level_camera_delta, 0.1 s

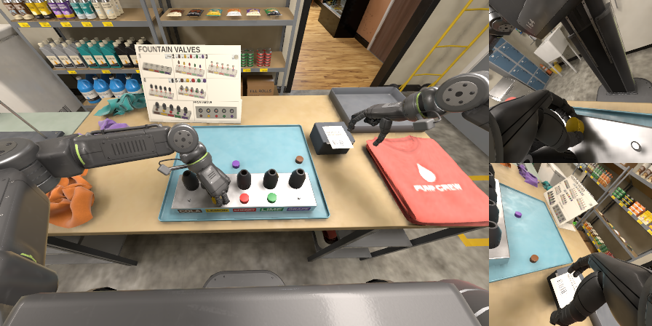R 348 353 369, 0 100 0, -58 0 82, 65, tips 12 0 104, 20 78 106, 6 78 105, -8 34 56, -18 33 50. L -83 468 221, 0 100 0, -74 0 67, 19, tips 14 -22 104, 20 -53 105, 5 -54 105, -8 -36 47, -18 -35 43. Base. Head -1 53. Camera 528, 0 80 60, 100 0 0

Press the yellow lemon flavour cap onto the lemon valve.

R500500500500500500501t499500500i500501500m500500500r500500500l500500500 L500497501500500500485t501479493i498509497m500510497r500501500l501501501 B500500500
